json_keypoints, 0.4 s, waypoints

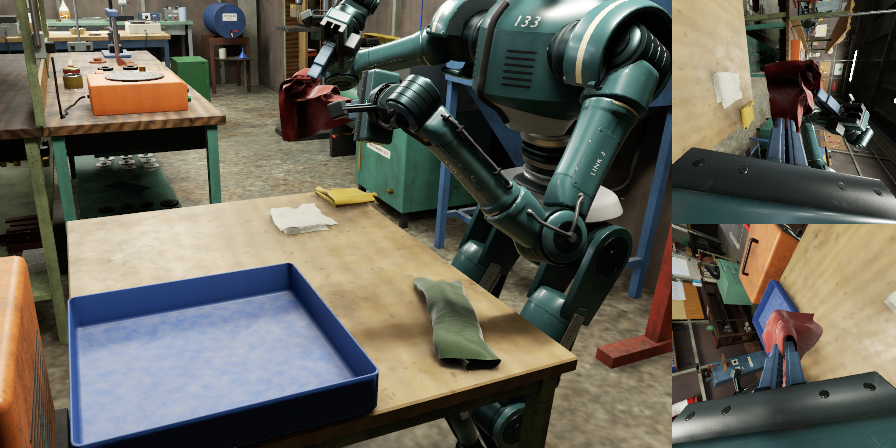R 449 -123 351, 64 41 -65, -30 -65 -70, 6. L 432 7 310, 1 -97 -24, -23 -24 94, 2. Base. Camera 873 958 518, -37 -85 -37, -92 40 2
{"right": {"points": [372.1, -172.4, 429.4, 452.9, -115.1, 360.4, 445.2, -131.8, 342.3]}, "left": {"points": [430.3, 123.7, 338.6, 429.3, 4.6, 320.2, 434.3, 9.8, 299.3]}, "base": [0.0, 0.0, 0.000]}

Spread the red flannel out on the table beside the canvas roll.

{"right": {"points": [369.1, -178.0, 414.9, 449.6, -120.5, 345.8, 442.1, -136.9, 328.0]}, "left": {"points": [426.7, 126.8, 379.0, 419.2, 10.0, 349.9, 433.5, 15.6, 332.8]}, "base": [0.0, 0.4, 0.000]}
